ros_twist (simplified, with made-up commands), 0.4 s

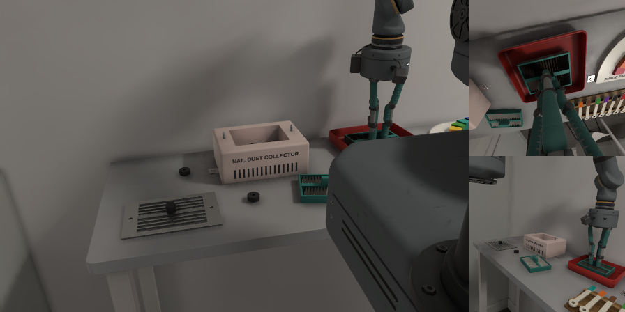R 605 -118 45, -1 -1 -100, 56 -83 0, 19. Camera -187 321 417, 89 -11 -44, -15 -99 -5

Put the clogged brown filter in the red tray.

twist: {linear: {x: 0.000, y: 0.001, z: -0.019}, angular: {x: 0.00, y: 0.00, z: 0.00}}
gripper: {position: 0.013}
